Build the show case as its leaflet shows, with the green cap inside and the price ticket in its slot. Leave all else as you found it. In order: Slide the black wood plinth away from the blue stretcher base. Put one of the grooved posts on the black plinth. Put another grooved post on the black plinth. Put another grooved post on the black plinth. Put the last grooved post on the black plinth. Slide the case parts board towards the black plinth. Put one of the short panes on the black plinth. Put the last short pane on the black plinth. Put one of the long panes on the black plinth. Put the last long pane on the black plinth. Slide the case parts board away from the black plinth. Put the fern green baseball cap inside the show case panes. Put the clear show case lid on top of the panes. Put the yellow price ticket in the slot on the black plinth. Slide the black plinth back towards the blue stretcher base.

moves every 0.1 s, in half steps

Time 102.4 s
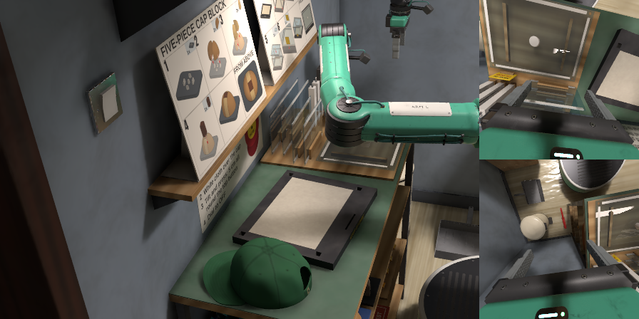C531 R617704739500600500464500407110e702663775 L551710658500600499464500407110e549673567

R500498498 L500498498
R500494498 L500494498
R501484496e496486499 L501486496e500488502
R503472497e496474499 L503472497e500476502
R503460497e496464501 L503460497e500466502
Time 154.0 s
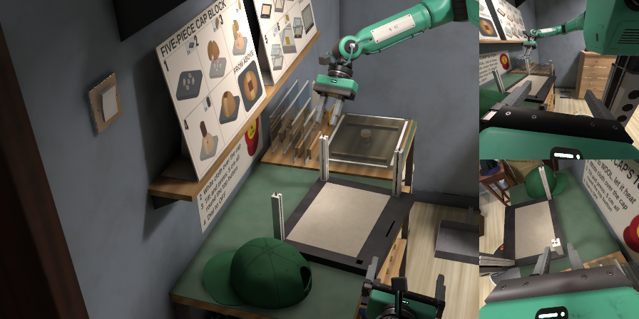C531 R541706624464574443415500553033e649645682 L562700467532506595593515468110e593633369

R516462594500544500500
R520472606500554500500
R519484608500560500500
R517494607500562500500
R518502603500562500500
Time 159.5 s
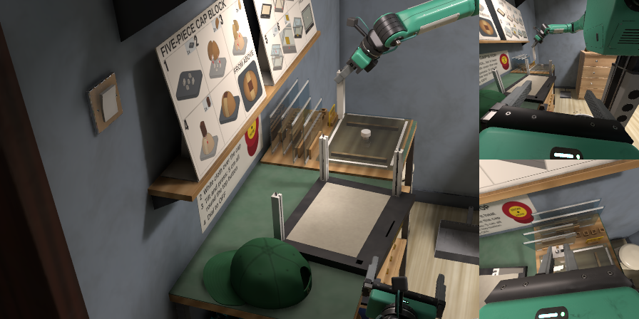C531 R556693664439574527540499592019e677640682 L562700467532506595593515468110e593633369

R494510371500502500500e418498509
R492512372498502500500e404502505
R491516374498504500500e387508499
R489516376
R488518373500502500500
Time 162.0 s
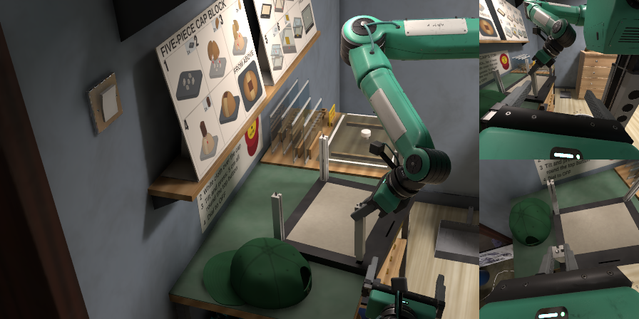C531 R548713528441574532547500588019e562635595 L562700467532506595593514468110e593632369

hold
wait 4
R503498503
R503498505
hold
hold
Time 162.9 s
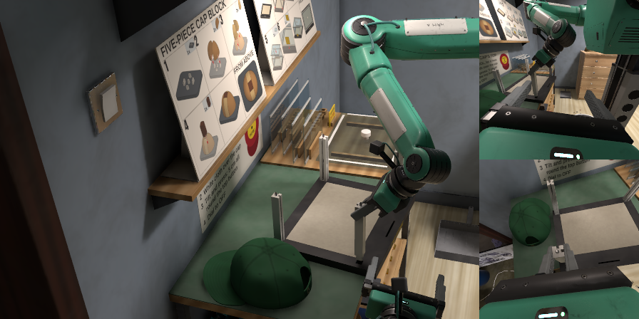C531 R548713528441574532547500588019e562635595 L562700466532506595593515468110e593632369

hold
R504500501
R503504503
R501508504
R501508504
R503508505
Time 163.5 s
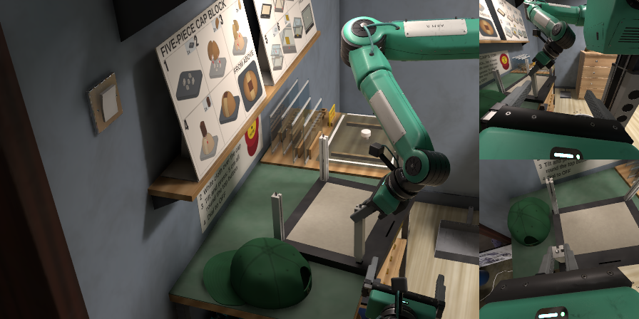C531 R548715529441574532547500588019e562636595 L562700466532506595593515468110e593632369

R503508503
R503510503
R502510500
R501510502502500500500
R501508502
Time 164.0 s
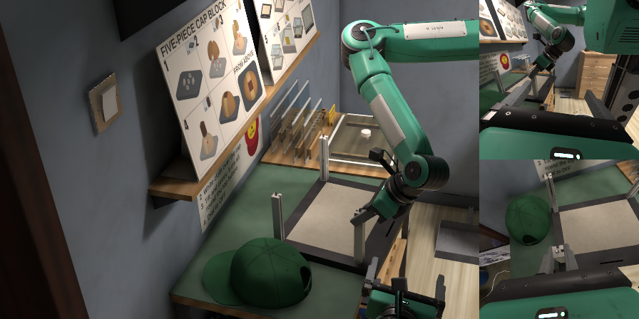C531 R548717529441574531547500588019e562638595 L562700466532506595594515468110e593632369

R503508503
R503508503
R503508503
R501508502
R501506502
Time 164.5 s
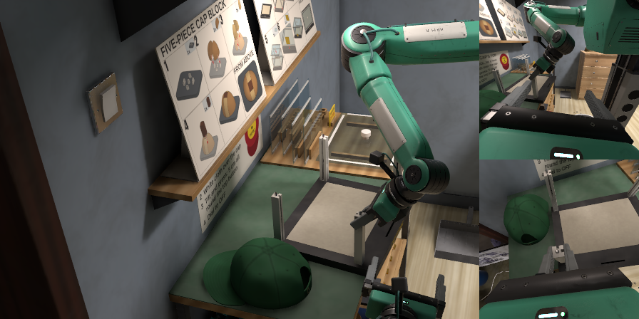C531 R548719529441574531547500588019e562640594 L562700466532506595593515468110e593632369

R501498502500500500500
hold
R501498502
hold
hold
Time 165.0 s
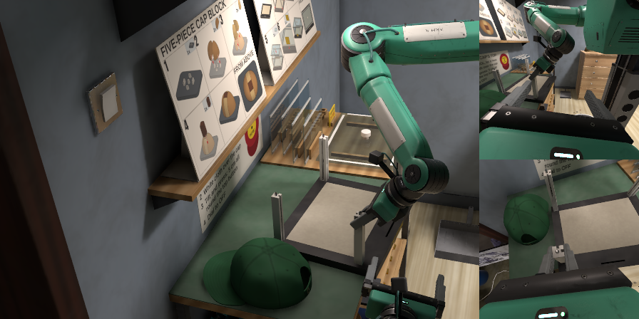C531 R548719529441574531547501588019e562640595 L562700466532506595593515468110e593632369

hold
R503498503502500500514
hold
hold
R502498500
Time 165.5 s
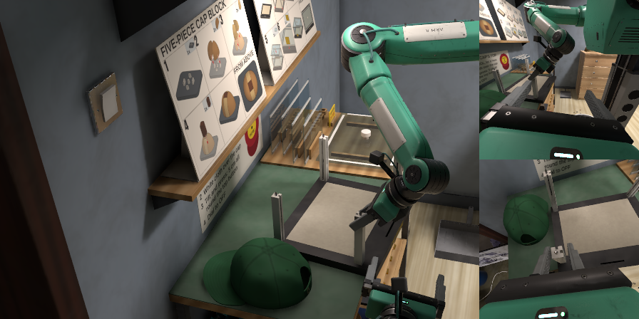C531 R548719529441574532547500588033e562640594 L562700466532506595593515468110e593632369

hold
hold
hold
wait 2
R509482498500500500503
R515464496
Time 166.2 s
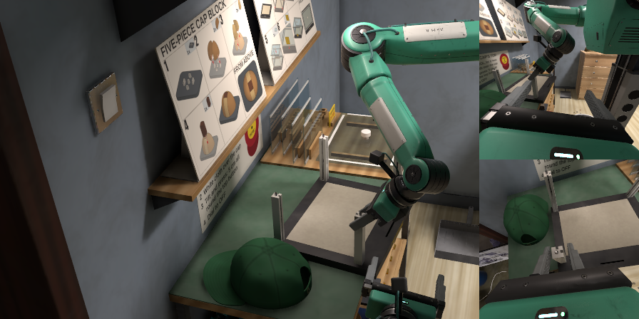C531 R549718529441574532547500588035e562639594 L562700466532506595593514468110e593632369

R519452498
R519448507
R518454527502500500500
R519462550
R519472575
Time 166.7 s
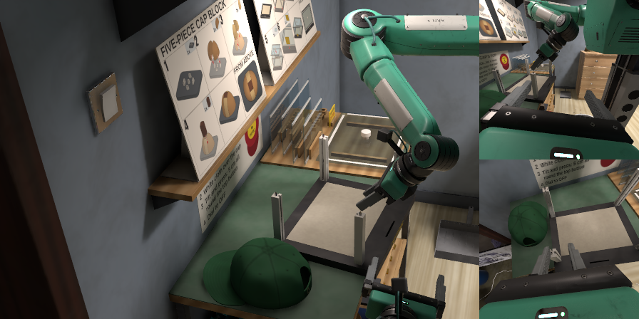C531 R553707532441574532547499588036e563632600 L562700466532505595593515468110e593632369

R522484594e522472586
R522496610e532474596
R524504621e543478609
R521514626e554484616
R519522626500500500505e564488618
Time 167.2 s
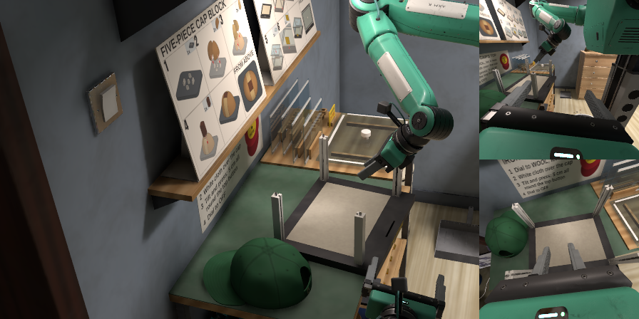C531 R558706563441574532547499588036e573626628 L562700466532506595594515468110e593632369

R515526625499500498500e578492620
R513530625497500495509e592488621
R510530626498498493500e606488614
R510526626498498493505e617486605
R511524624498498493500e630494602
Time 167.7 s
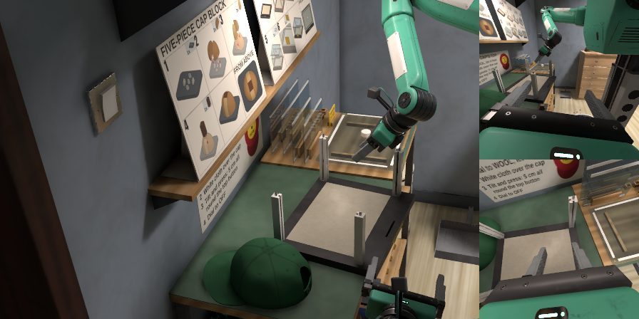C531 R560714597444577530546499589051e599623660 L562700466532506595594515468110e593632369

R509522624496496493504e658528602
R506518627496496493500e682560596
R508514629496498493505e686568574
R508510629496498491500e670558548
R506508629496496491505e644540525
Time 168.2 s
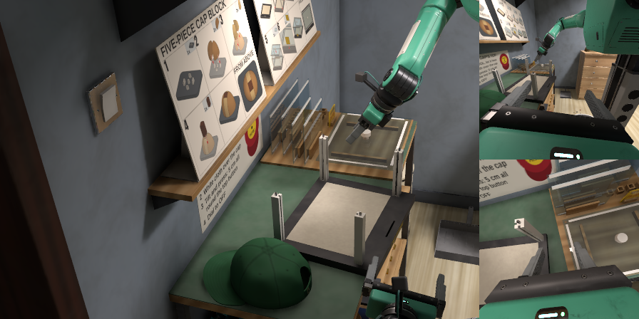C531 R561719630449582525543499590060e645635681 L562700467532506595593515468110e593632369

R504504629498496493500e615516511
R504502627498496493508e586498502 Le498502501
R502500626496496493500
R500502626496498493500
R500502626498498493500
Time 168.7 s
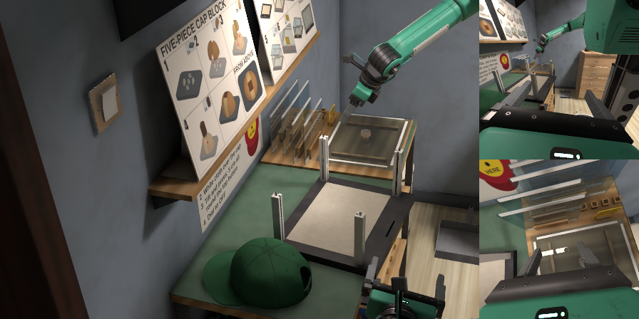C531 R561720665454587520540500592073e668637683 L562700467532506595593515468110e592632369

R498502625498496493500
R495504620498496493500e500492498
R494508616499498494500e479492501
R489512604499498496500
R487520594499498496500
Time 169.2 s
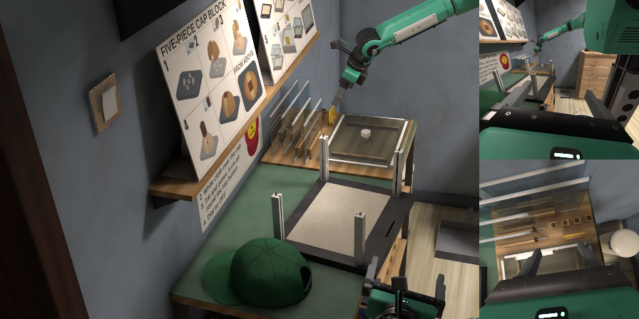C531 R559723697459590517538500593073e667636683 L562700467532506595593515468110e592632369

R481530578
R477542560500500498500
R474552541
R472556524
R475548510
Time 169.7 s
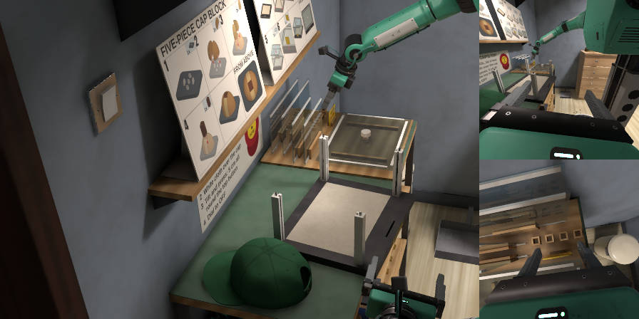C531 R552735712461591516537500593073e653639682 L562700467532506595593514468110e592632369

R481536502
R490522500e470508497
R496512499e480500497
hold
R500500498
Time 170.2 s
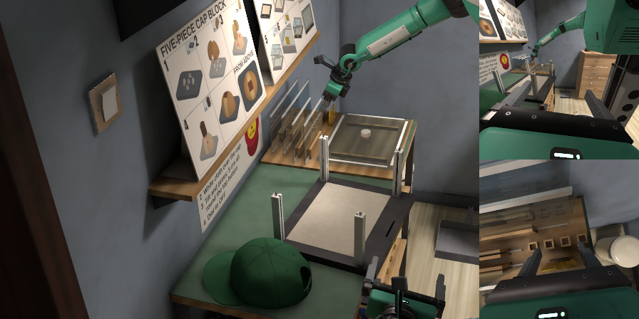C531 R549741712461590516537499593073e647641682 L562700467532506595593515468110e592632369

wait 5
R501498496
hold
hold
hold
R499506498
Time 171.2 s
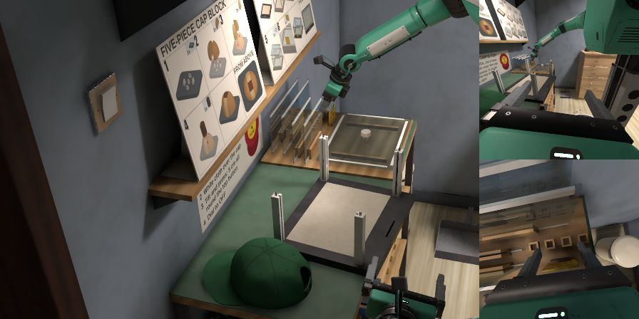C531 R549741712461590517537499593073e646641682 L562700467532506595593515468110e592632369

R495518497
R490526498
R490528500500498500500
R489524502
R493520502500500500500
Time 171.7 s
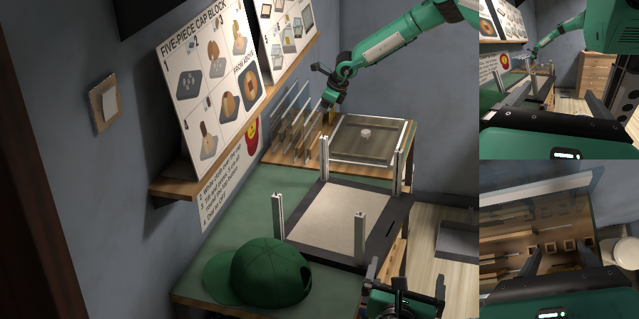C531 R546747712460590516536500593073e642645681 L562700467532506595593515468110e592632369

R495520505
R493522504500502498460
R495524505502502499460
R494522507504502499460
R494522507504502499460
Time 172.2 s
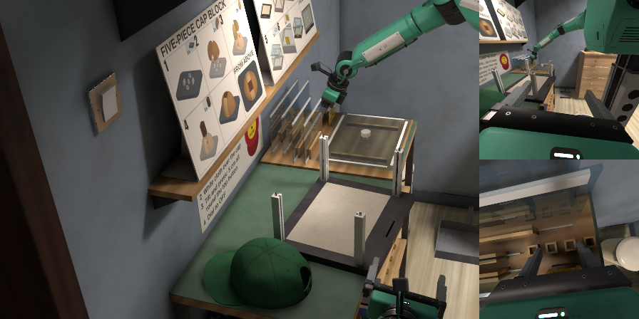C531 R546747711459590514536502593071e641646680 L562700466532505595593515468110e592633369

R494522507505502497460
hold
hold
hold
hold
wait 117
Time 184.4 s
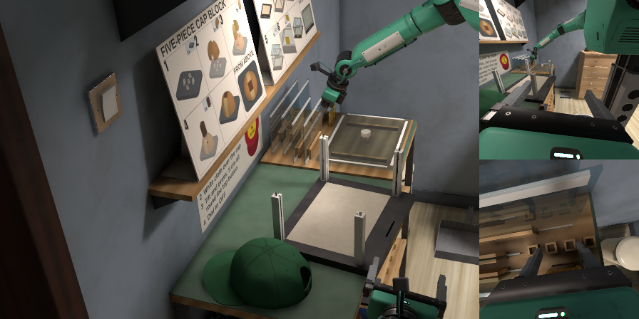C531 R546747711460591514536502593070e641646680 L562700466532505595593515468110e592632369

R497512503504502499509
R501504502
R506494501504502499510
R508488500
R508484500
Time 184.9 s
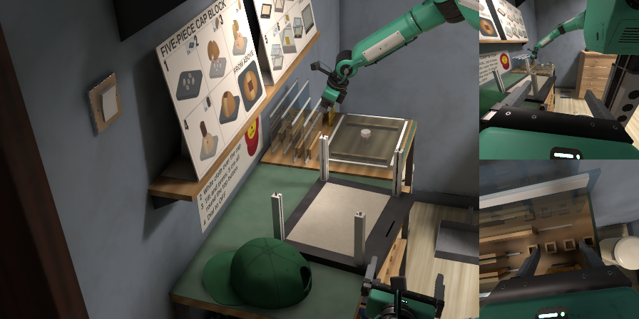C531 R546747712461591515536501593080e643644681 L561700467532506595594514468110e593632369

R507486498502500500490
R504492499
hold
hold
hold
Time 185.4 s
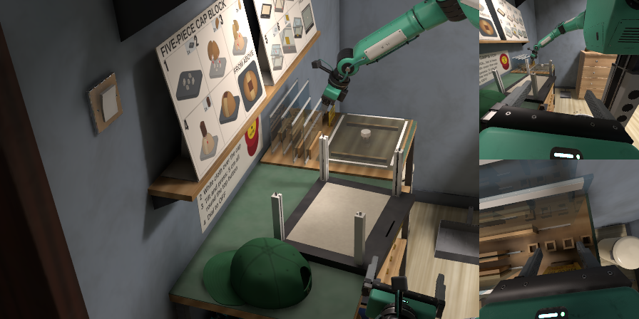C531 R547745712461591515536500593070e644643681 L562700467532506595593514468110e593632369

hold
R498508500
R495518503
R493522504
R493520504
R495514503
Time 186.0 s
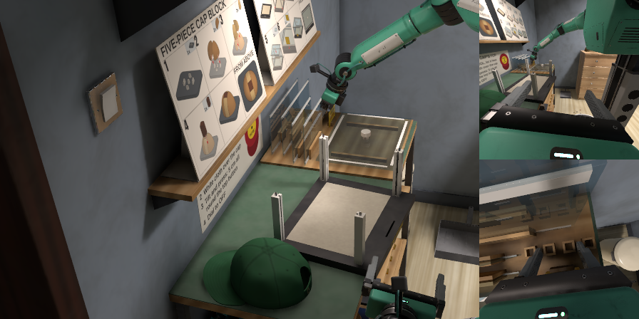C531 R546749713461591515536500593070e641646680 L562700467532506595593514468110e592632369

R498506501
R500502500
hold
hold
R502500499500500500460
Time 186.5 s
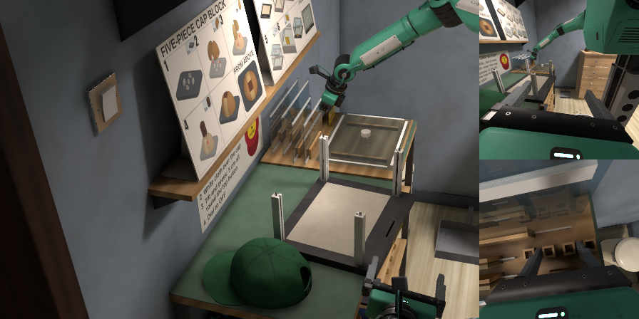C531 R545750713460591515536500593070e640647680 L562700467532506595593515468110e592632369

R502500499500500500460
R502500500500502500460
R502500500500500500490
R502500500500500500490
R502500499500500500490
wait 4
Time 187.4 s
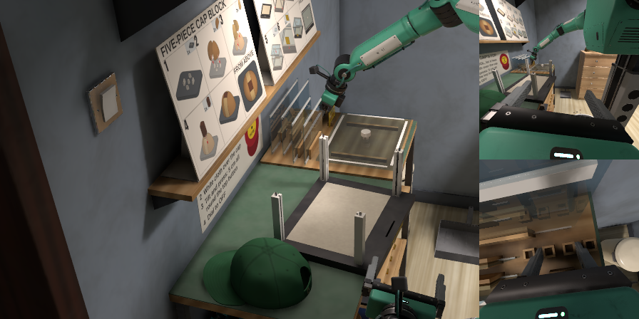C531 R545750713460590515536500593064e640647680 L562700467532506595593515468110e592632369

R516500494
R532502487
R548502481
R555502478
R555502476
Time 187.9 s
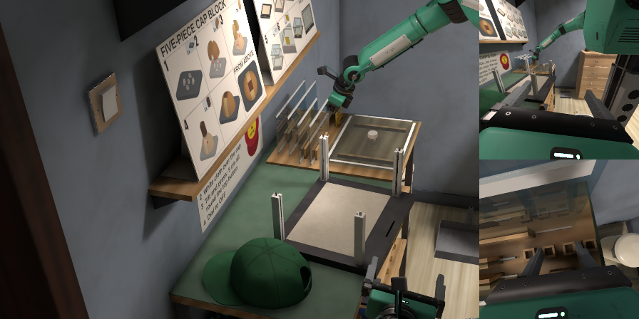C531 R552750710460590517539500592064e647645682 L562700467532506595593515468110e593632369

R555502476
R555502478
R555502478
R553504476
R553504476
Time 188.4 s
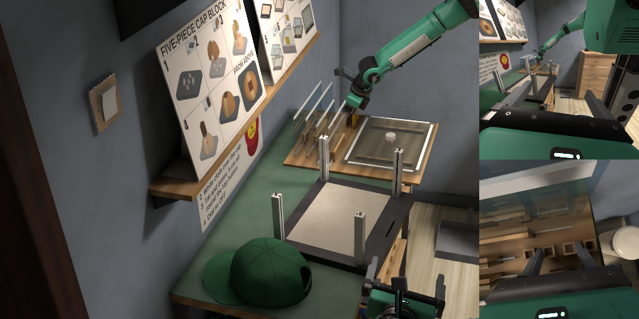C531 R564750706460590517539500592064e660643683 L562700467532506595593514468110e592632369

R555504476
R555504478
R548504479499496496500
R541504483
R530504487
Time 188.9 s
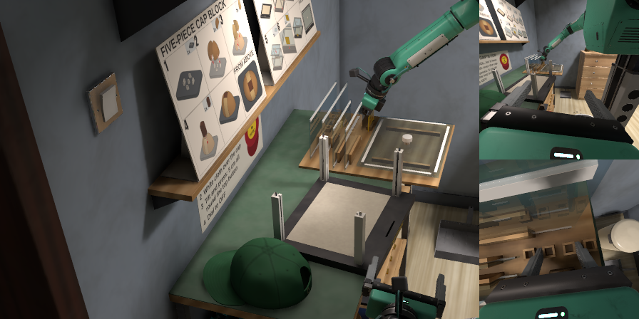C531 R576750701460590517539500592064e671643682 L562700467532506595593515468110e592632369

R521504491500494498510
R512504495500496498507
R507504496499496498500
hold
R504504499
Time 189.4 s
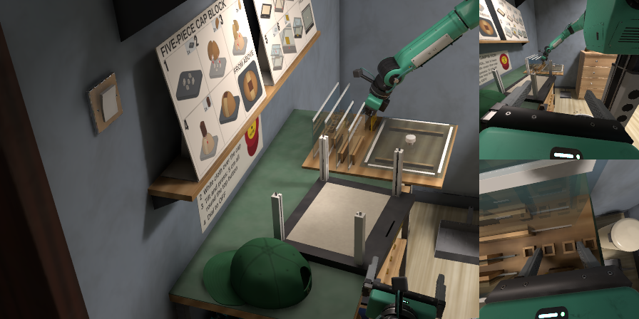C531 R578750699460590516537500593071e673642682 L562700467532506595593515468110e592632369

hold
hold
R511488497
R518470494
R514450493500498500500
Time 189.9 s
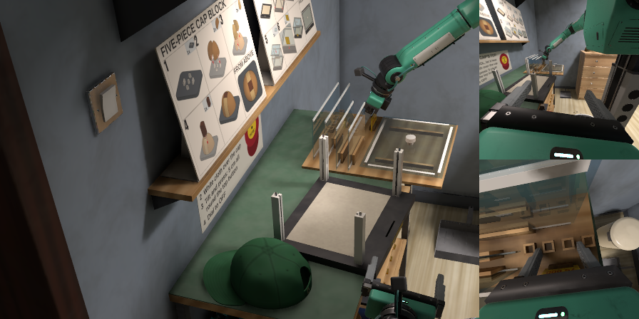C531 R580747699460591516537500593071e677642682 L562700467532506595593514468110e592632369

R511438490500494500500
R501424488499478496500
R494416484497460489490
R489414479496446485500
R485416476498440483483
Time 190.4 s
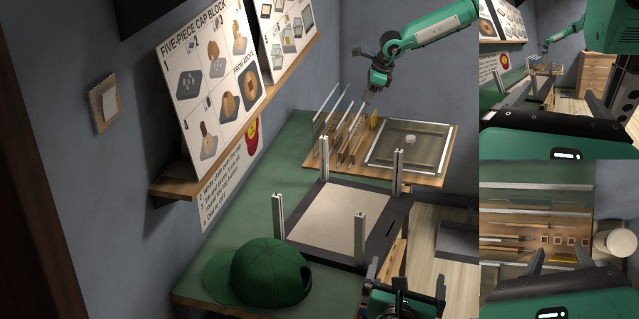C531 R580728695464593504511500599061e685640680 L562700467532506595593515468110e592632369

R482424471500436482500
R480434464502436482490
R476446455504438483500
R474456448506438483489e440480510 Le500502502
R471468441508438483500
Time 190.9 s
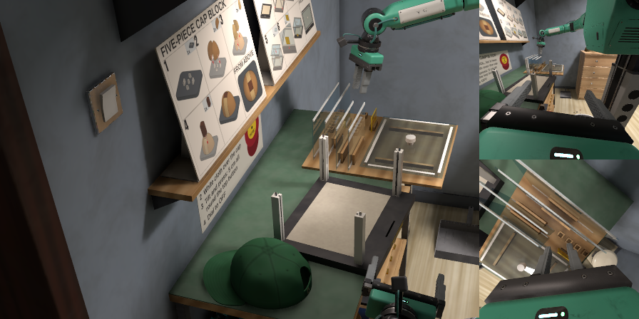C531 R574712685482598491454499589029e675637682 L562700467532506595593515468110e592632369

R470476437510438484490
R470490431512438484500
R467498426514438487500
R463508423513444491500
R463516423512454495500e421490495
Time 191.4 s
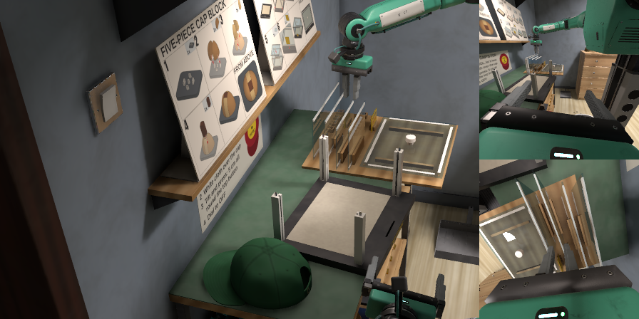C531 R565710666498600497413500550019e656633683 L562700467532506595593514468110e592632369

R471520441507474498500e438488493
R482520463502490499500e458494494
R492514482e478504497
R498506491e490504500
hold
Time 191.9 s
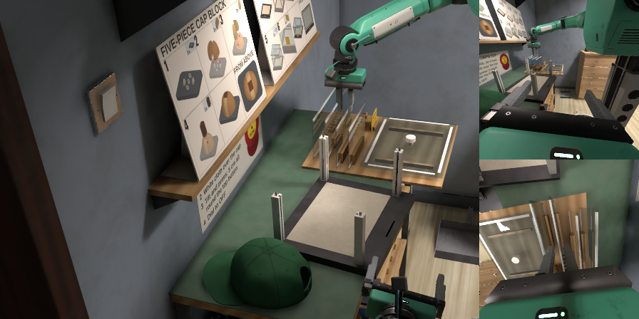C531 R560714657500600501408500539019e646632681 L562700467532506595593515468110e593632369

hold
hold
hold
hold
R502510500
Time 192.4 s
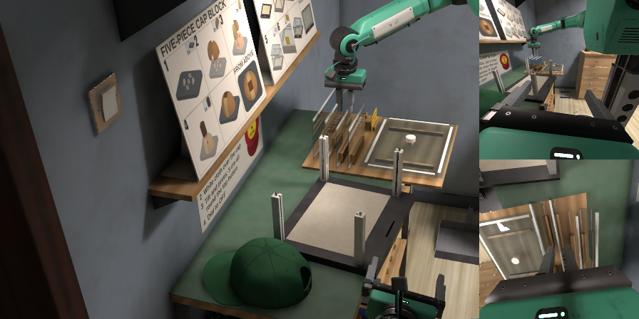C531 R560715657500600500408500539019e646632682 L562700467532506595593515468110e593632369

R503522503
R503532503
R502532500500500502500
R502528500
R502522500
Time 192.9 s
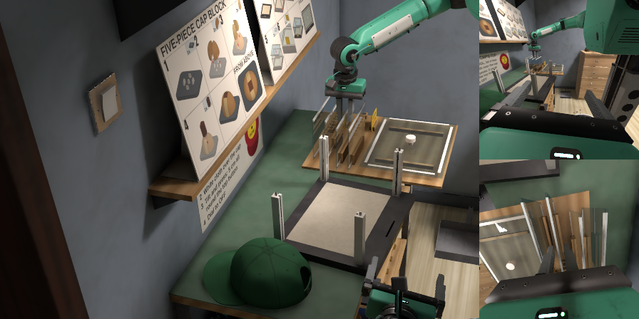C531 R560723657499600500408499539019e645635681 L562700467532506595593515468110e593632369

R502514500
R502508500
hold
hold
R502498499500500500480
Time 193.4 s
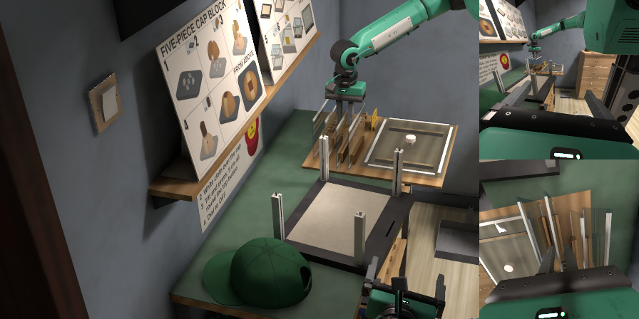C531 R560724657499600500408499539019e645636681 L562700467532506595593515468110e593632369

hold
hold
hold
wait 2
R502484500
R502470500
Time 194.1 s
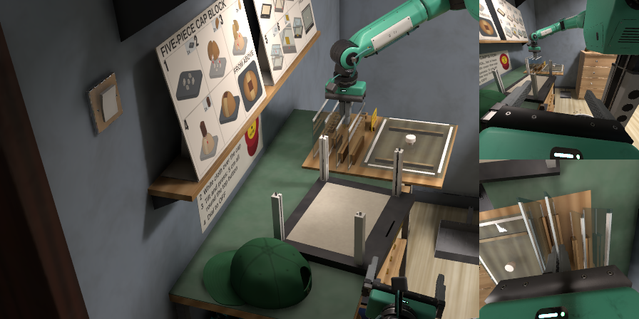C531 R560723657500600500408500539002e645635681 L562700467532506595593514468110e593632369

R502460500
R502456499
R500456498
R501454496e502480499
R498440493
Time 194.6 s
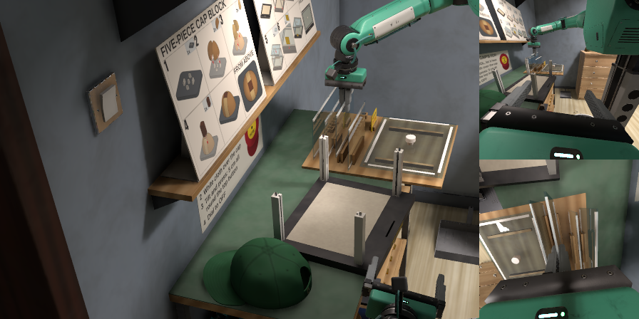C531 R560713657499600500408499539002e647632682 L562700467532506595593515468110e593633369

R493422488500498500500
R491404479500486500500
R491394471500472500500
R493400463500454500500
R496416456500442498500e479466493
